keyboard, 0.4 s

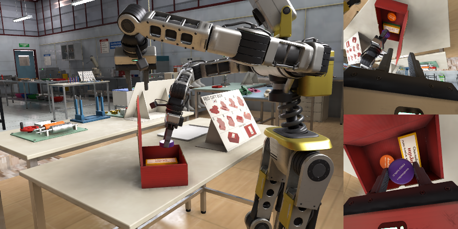R -32 306 1082, -27 96 -1, -6 0 100, 56. L -103 61 842, -5 82 57, -100 0 -8, 37. Base. Camera 432, -1 18 98, 100 3 0

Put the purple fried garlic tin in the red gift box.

R> a6 f3 s49 q1 x10
